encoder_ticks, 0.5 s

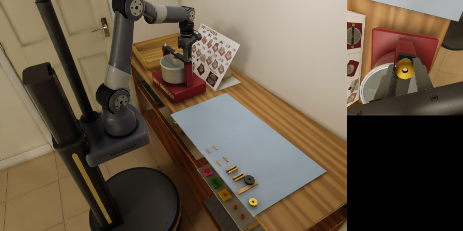R joints -19 31 74 0 75 -101, 515 155 255, 0 0 -100, -87 -49 0, 28. Torso joints 515. Base. Camera -44 -858 841, 31 70 -65, 89 -46 -7
1834,2404,2891,2047,2896,903,28,515,0,0,2048

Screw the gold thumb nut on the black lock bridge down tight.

1834,2405,2890,2047,2898,1608,0,515,0,0,2048
